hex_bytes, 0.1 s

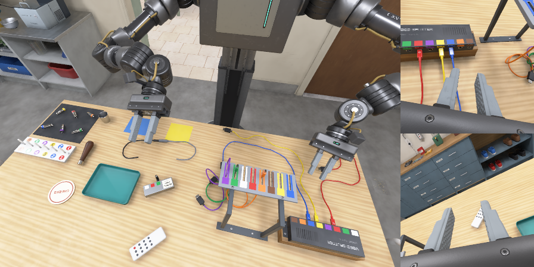R -158 401 284, -18 34 -92, -94 23 27, 40. L 370 542 248, -41 64 -66, -85 0 53, 24. Base. Camera 693, 0 80 60, 100 0 0

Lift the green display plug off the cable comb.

77F6FD8077EE7D87C9AC4800800800800800800C79800800800
